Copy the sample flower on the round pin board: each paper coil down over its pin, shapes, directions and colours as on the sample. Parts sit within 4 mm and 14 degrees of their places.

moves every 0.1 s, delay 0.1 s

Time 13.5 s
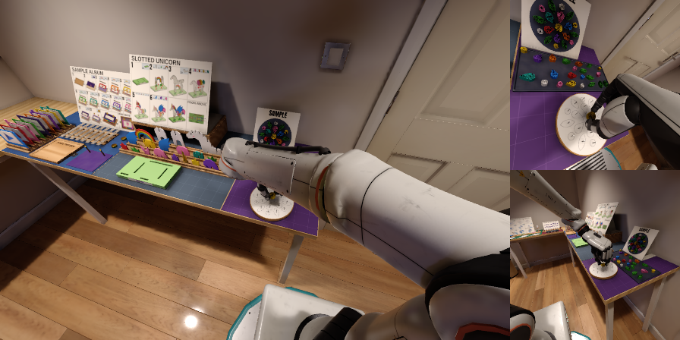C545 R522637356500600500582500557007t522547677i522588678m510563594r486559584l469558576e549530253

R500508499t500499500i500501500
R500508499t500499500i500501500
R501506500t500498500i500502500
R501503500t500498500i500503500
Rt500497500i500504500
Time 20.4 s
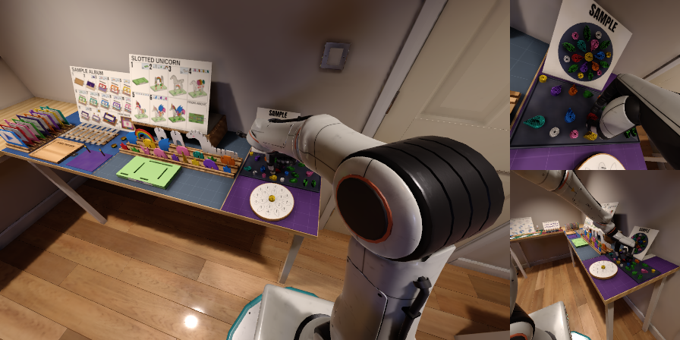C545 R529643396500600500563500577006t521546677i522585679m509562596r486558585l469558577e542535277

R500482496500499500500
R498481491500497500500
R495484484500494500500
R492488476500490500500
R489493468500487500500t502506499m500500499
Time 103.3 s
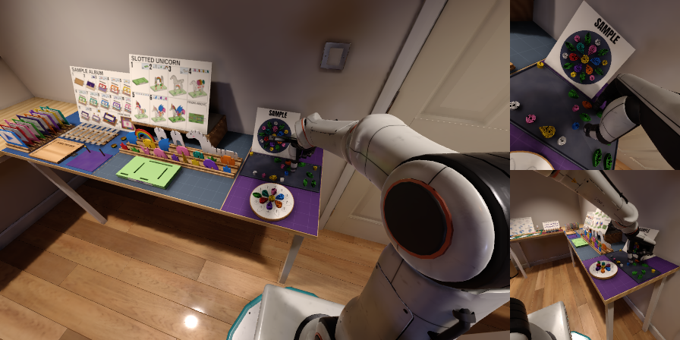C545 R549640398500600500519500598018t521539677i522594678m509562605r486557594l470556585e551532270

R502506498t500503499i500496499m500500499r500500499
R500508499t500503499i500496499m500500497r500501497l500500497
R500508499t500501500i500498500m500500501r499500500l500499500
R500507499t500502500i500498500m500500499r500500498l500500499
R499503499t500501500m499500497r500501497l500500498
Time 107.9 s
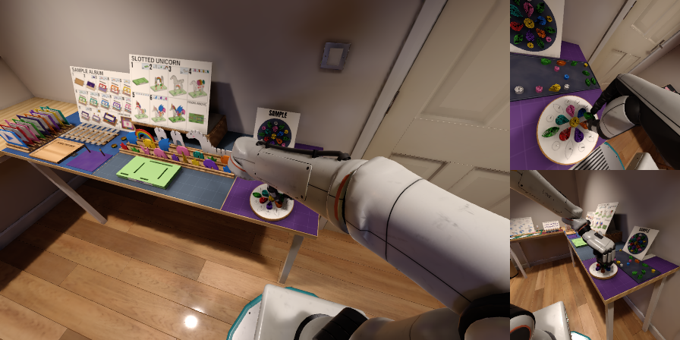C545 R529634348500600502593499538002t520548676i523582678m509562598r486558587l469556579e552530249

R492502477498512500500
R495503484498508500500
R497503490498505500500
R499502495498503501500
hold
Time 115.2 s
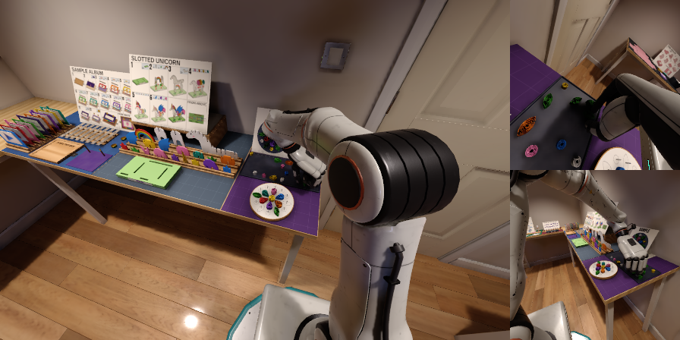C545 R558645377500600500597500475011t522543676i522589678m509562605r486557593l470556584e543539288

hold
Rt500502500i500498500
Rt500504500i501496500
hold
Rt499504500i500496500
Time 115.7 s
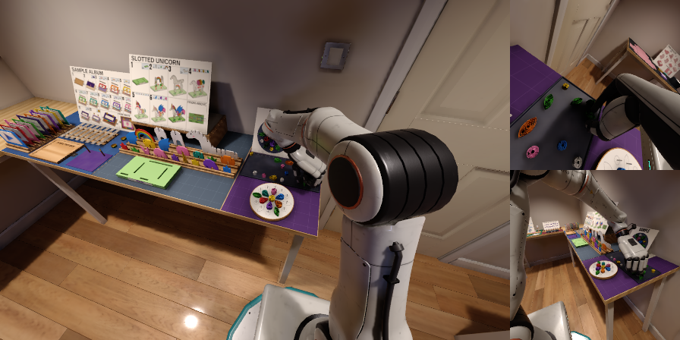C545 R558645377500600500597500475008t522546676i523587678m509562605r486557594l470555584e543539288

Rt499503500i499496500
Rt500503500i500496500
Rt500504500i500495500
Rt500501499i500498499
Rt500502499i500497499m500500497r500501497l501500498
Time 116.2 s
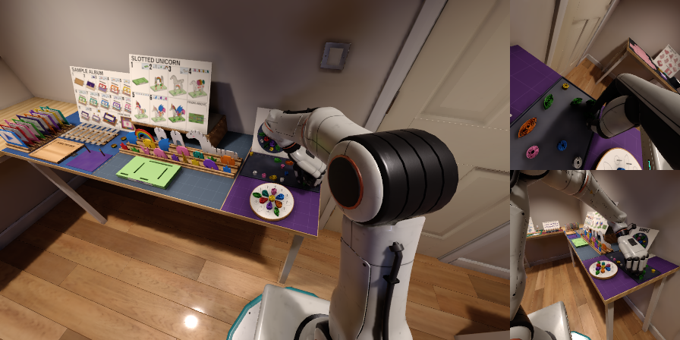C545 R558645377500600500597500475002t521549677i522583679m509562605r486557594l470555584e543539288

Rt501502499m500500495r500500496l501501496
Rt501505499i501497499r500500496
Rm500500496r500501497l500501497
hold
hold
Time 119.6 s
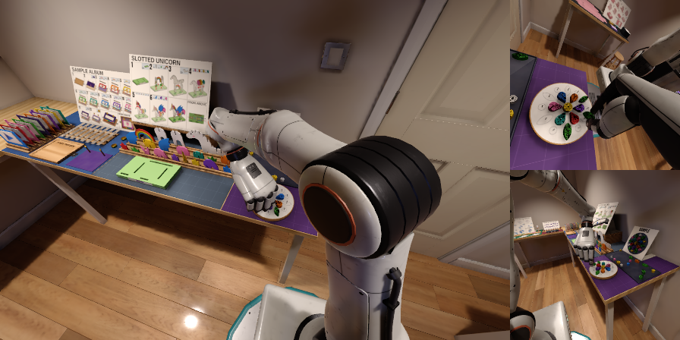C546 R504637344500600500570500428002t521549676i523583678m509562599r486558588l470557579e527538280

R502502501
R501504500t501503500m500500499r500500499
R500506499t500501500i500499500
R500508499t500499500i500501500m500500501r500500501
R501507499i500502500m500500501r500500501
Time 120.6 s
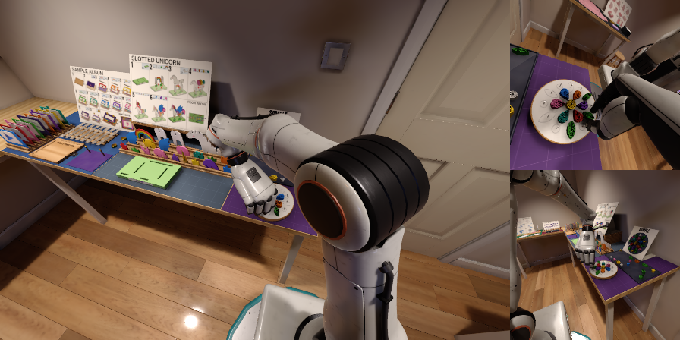C546 R504642345500600500570500428007t521546677i523587678m509563600r486558589l470557580e527539282

Rm500500503r499500503l500500502
Rt500499500m500500503r499499502l500500502
Rt500497500i499503500r500499502
R501497500t500496500m500499502l500499502
R500495499r500500501l501499501
R500493499t501496500i500504500l501499501
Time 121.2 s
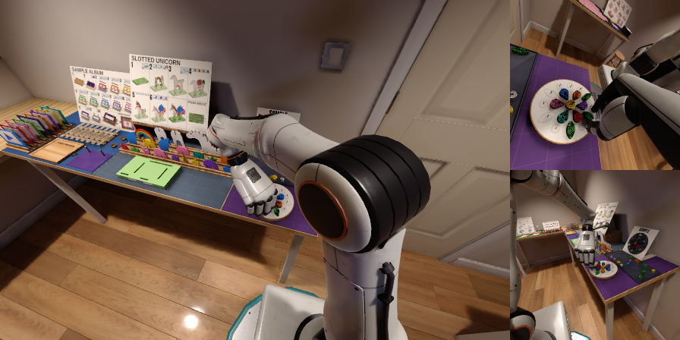C546 R504641345500600500570500428012t521542677i522590678m509562605r486557593l469556584e527539281

R501492499t501498500i500503500
R501490499t500495500i499506500
R502490500t500498500i500503500
R506493503500499500500t500495500i500506500
R513496507500496499500t500496500i500504500
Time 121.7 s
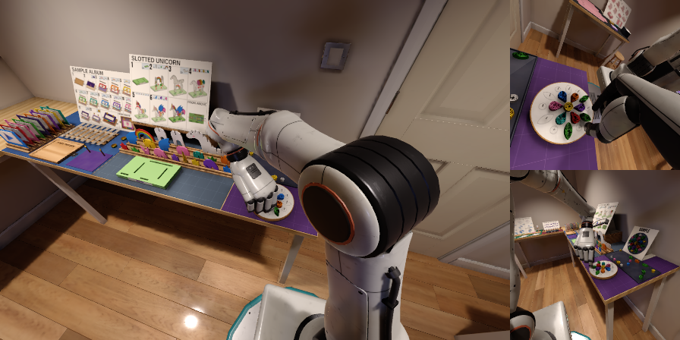C546 R505637345499600500570500428020t521538677i522595678m509562605r486557594l470556584e528538280

R523497513500493499500
R532498518500490500500
R540499522500488500500
R544499525501486500500
R546499526501486499500
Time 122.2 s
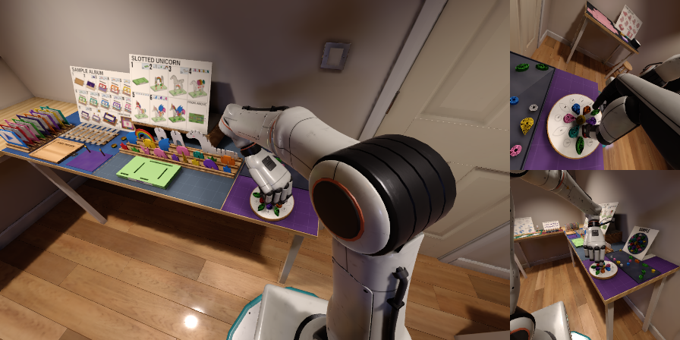C546 R520636354499600499581500441025t521534677i522599678m509562605r486557594l470556584e532538280

R546499526501486499500
R546499527501485499500
R546499526501485499500
R546499526502485499500
R545499525502486499500
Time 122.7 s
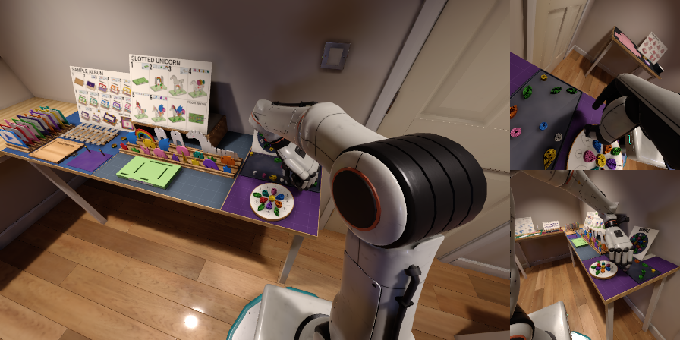C545 R551635369499600499594501466025t521534677i522599678m509562605r486557594l470556584e544536281

R539502522502488499500
R531506518501490498500
R521508511501494498500
R513509506502496499500
R506507502
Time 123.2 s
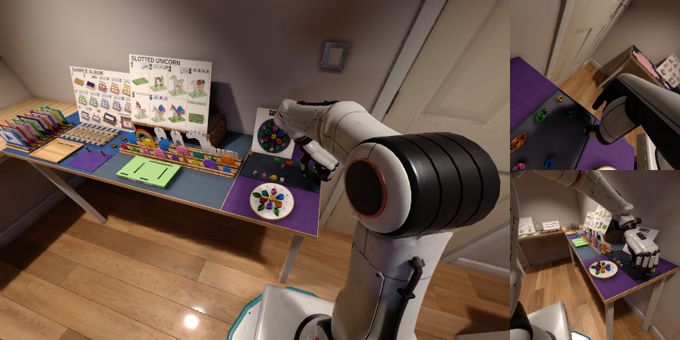C545 R568638378499600499599500483025t521534677i522599678m509562605r486557594l470556584e547536283

R502504500
R500501500
hold
hold
hold
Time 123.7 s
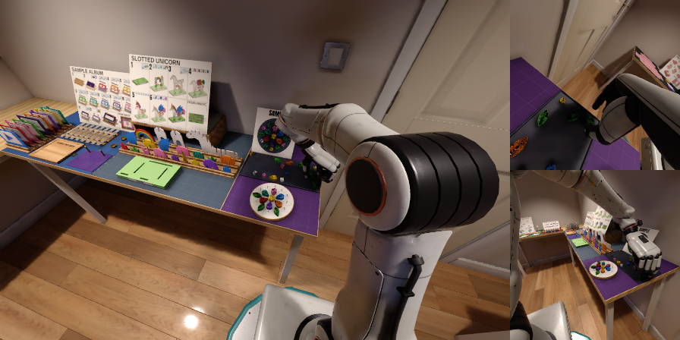C545 R569640379500600500599500484025t521534677i522599678m509562605r486557594l470556584e547537283

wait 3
R501500498500496500500
R502500498500491500500t500504500i499498500
R502500498500490500500t500506500i499496500
R502501498500491500500i500495500
R501504498500494500500t500505500i500495500
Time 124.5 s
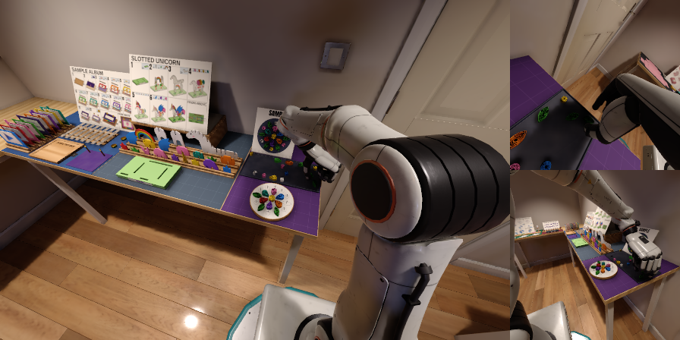C545 R569640379500600500600500496020t521538677i521597678m509561605r486557594l470556584e548535280

R501506499t500504500i500495500
R500507499t500504500i500495500
R500507499t500504500i500495500
R498503499t500501500i500498500
R497501499t500503499i500496499m500500498r500501497l500500498
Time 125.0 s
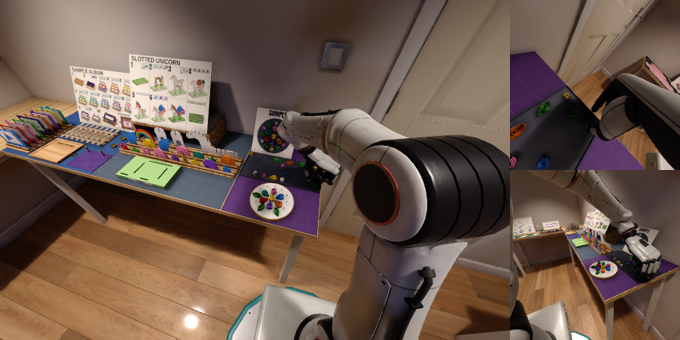C545 R569644378500600499600500499010t521545677i522589678m509561605r486557594l470556584e547535280

R496499499t500501500i500498500m500500501r500501500l500500501
R495500499t500502499i500497499m500500498r500500499l500500499
R497501499m500501497r500500497l501501498
R499502499t500499500i500499500m499501501r500500501l501500501
R501502499t500501500i500499500m499500500r500500499l501500500
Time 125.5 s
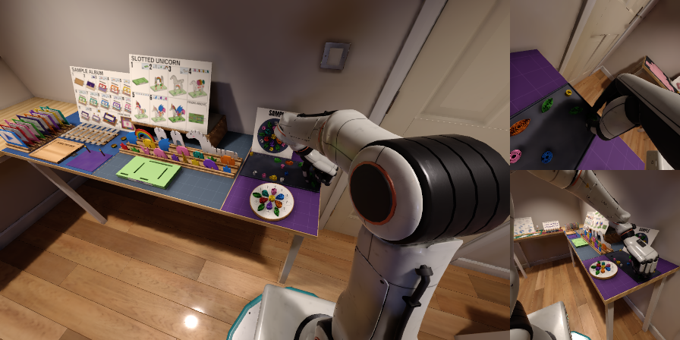C545 R567644378500600500600500499006t522547676i522585677m509562602r486557591l470556582e547536281

Rm500500498r500500498l500500499
R501500499m500500496r500500496l500500497
Rt500499501i500501501m500500503r500500503l500500502
Rt500502501i500498501
hold
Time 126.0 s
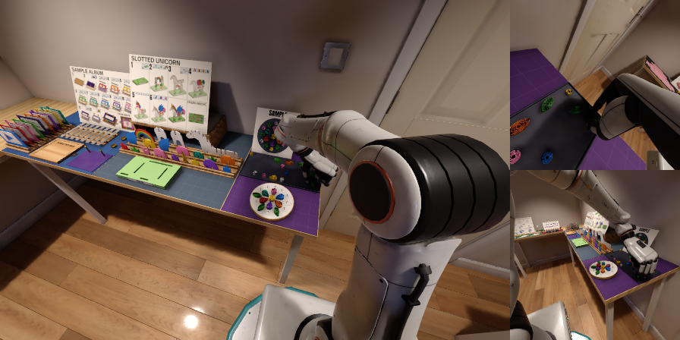C545 R567645378500600500600500499006t522547676i522585678m509562603r486557592l470556583e547536281

Rt499505500i500495500
R500500500t500501499i500498499
Rt500503499i501496499m500500498r500500498l500500498
R500500499m500500496r500500496l500500497
Rt501505499m500499495r500500496l501500496
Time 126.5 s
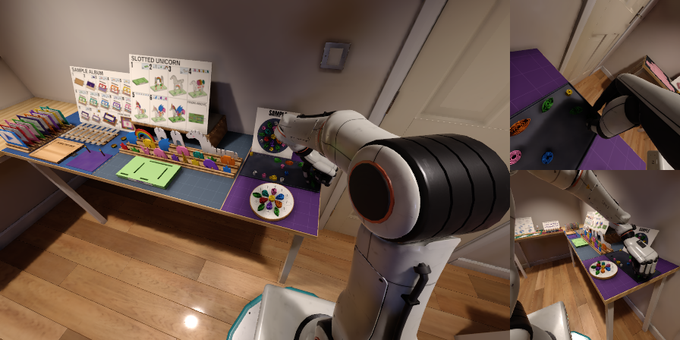C545 R567645379500600500600500499003t521548677i523583678m509562604r486557593l469556583e547536281

Rm500500495r500501496
hold
Rt500504499i500496499l500501499
hold
R501497499
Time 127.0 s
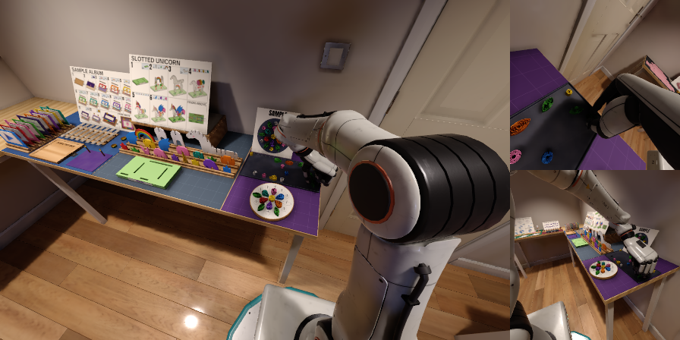C545 R567645379500600500600500499003t521549677i523583679m509562599r486558588l470557580e547536281

R500494499
R500488499
R500484499
R495482498500499500500
R488483497500498500500
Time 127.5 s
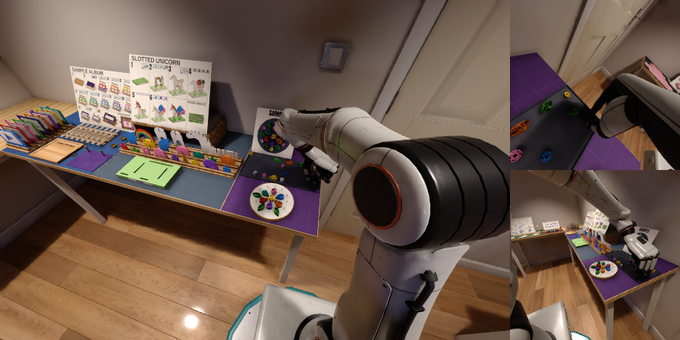C545 R566639378500600500600500500003t521549677i522583679m509562599r486558588l470557580e547535278

R478486495500497500500
R470490494500496500500
R462495493500494500500
R457499491500493500500
R455500491500493501500
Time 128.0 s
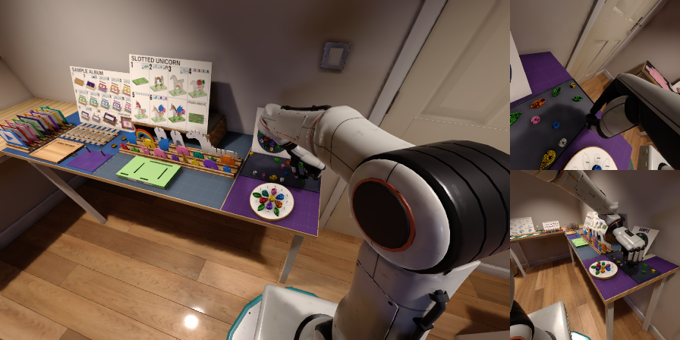C545 R548635375501600500600499509003t521549677i522583679m509562599r486558588l470557580e544534274

R455499491500493501500
R455499491500494501500
R456500491499494501500
R462501493499494501500
R470501494500495502500
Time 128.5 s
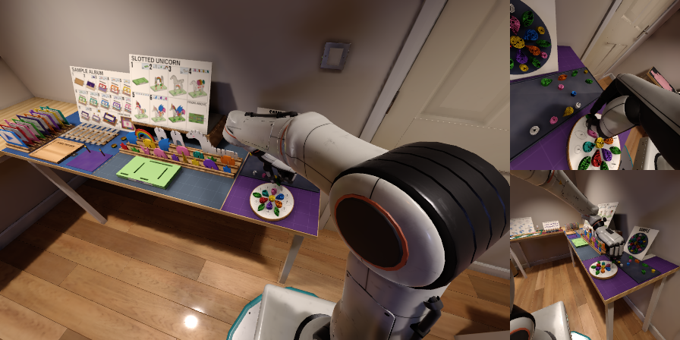C545 R525635371502600500598498520003t521549677i522583679m509562599r486558588l470557580e538534273

R481501496500497502500
R489501497500498501500
R495501499
R498501499
R500500500
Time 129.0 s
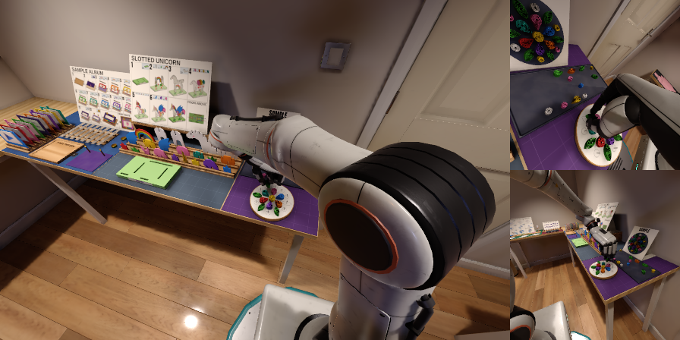C546 R512637370501600500597499524003t521549677i522583679m509562599r486558588l470557580e531536274

R501499500500500501500
hold
R501499499
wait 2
Rt501504499m500500499r499500499l500500499
hold
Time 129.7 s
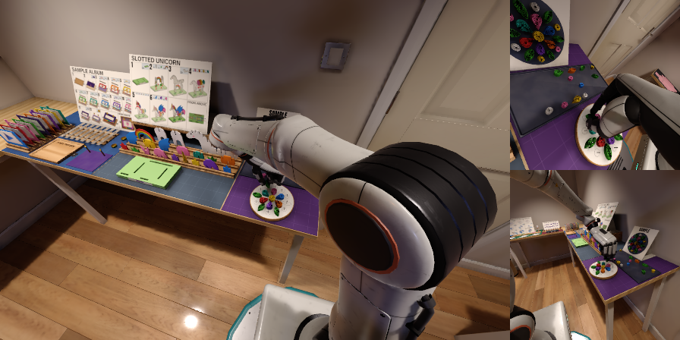C545 R519636370500600500597500524003t521549677i522583679m509562599r486558588l470557579e537534273

hold
R501500500500504500500
R502501500500507500500
R502502500500506500500
R502504499t501503499i500497499
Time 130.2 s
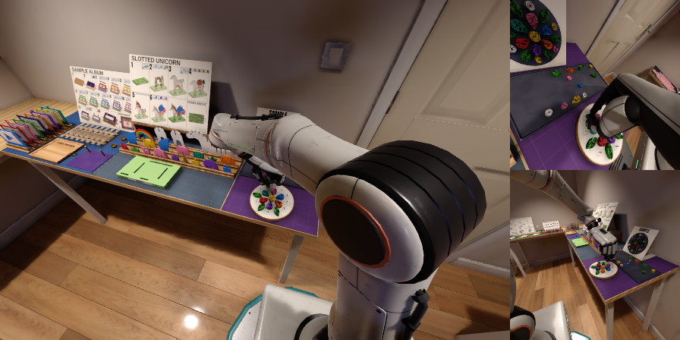C545 R519636370500600500598500517003t522549677i522583679m509563598r485558587l469557579e536535275

R501506499t500501500i500499500
R501508500t500499500i500501500
R500507500t500499500i500501500
R500506499t500498500i500502500
R500503500t500498500i500503500
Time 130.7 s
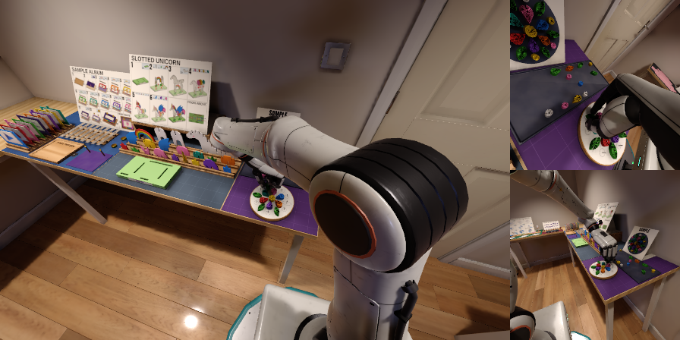C545 R519640370500600500599500516005t522547677i522583679m509563598r485558587l469557579e535536277

R501501502t500496500i499505500
Rt500498500i499505500m500500503r500500503l500499502
Ri499503500l501499503
Rt500501500m500500503r500499504l501499504
R500499499m500500503r500500503
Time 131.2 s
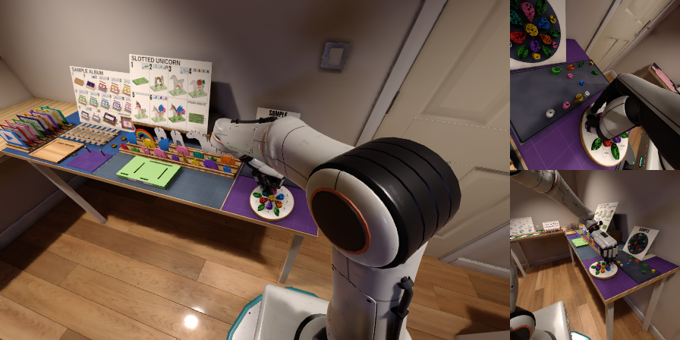C545 R519641371500600500599500516011t522544677i522589678m509563601r486558590l469556581e535536277

Rm500500503r500500503l500500502
R500497500m500500503r500500502l500500502
R500495500t500498500i500501500
R501493500t500497500i500502500
R501491499t500498500l501500500
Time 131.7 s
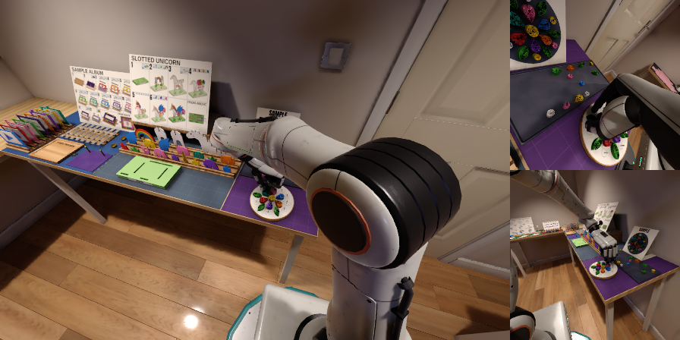C546 R512641371500600500599500517011t522544677i522589679m509562605r486557593l469556585e529537277

R501490499t500496500i500504500
R501490500t500499500i500502500
R506492502500498500500t500494500i499506500
R513495503500496500500t500493500i499507500
R523497507500493500500t500494500
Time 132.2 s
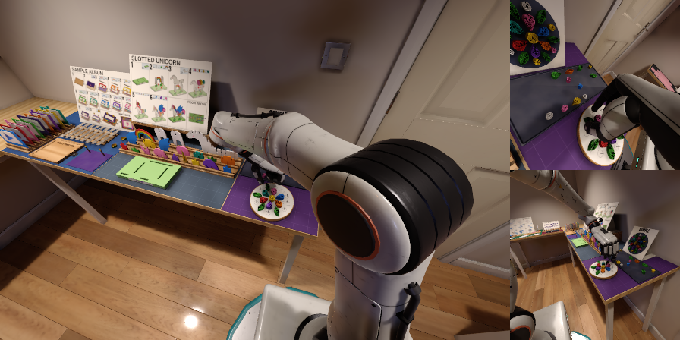C546 R514637372500600500598500519019t521538677i522594678m509563605r486557593l470556585e531536275

R532498511500490500500
R540498513500487500500
R543498514501486500500
R546499515501485500500
R546499515501485499500
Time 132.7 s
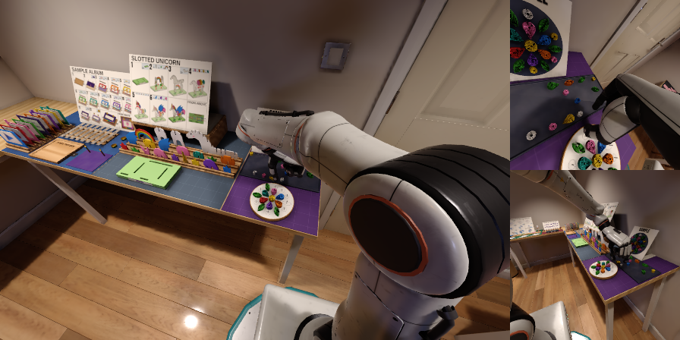C545 R539635379499600499592501539026t521534677i521599678m509563605r486557593l470556585e545532270

R547499516502485499500
R545499515502486499500
R539502512501488499500
R531505510502491499500
R521508507502494499500
